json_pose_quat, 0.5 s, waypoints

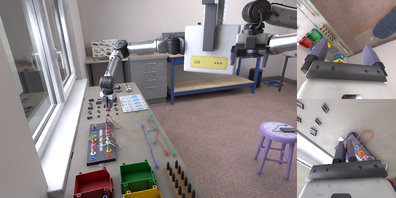R 367 -560 134, -12 -17 -98, -16 98 -15, 10. L 430 221 482, 0 0 -100, 0 100 0, 94. Base. Camera 1225 250 634, -80 -47 -37, -49 87 -4
{"right": {"position": [0.367, -0.560, 0.134], "rotation": [0.069, 0.074, -0.992, 0.078], "gripper": 0.010}, "left": {"position": [0.430, 0.221, 0.482], "rotation": [0.000, 0.000, 1.000, 0.000], "gripper": 0.094}, "base": [0.000, 0.000, 0.000]}

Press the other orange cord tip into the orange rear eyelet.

{"right": {"position": [0.444, -0.607, 0.126], "rotation": [-0.139, -0.017, -0.990, 0.035], "gripper": 0.000}, "left": {"position": [0.429, 0.221, 0.482]}}
